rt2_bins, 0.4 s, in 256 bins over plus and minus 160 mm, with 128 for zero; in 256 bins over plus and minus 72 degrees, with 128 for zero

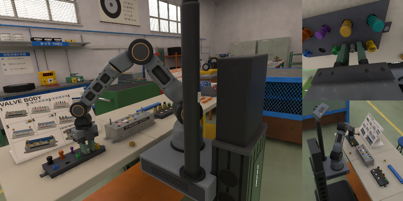R 368 329 892, 1 1 -100, 2 -100 -1, 24. Base. Camera -321 617 1262, 67 -70 -24, -73 -68 -7

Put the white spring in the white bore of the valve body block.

0 128 128 128 128 128 128 254 128 128 128
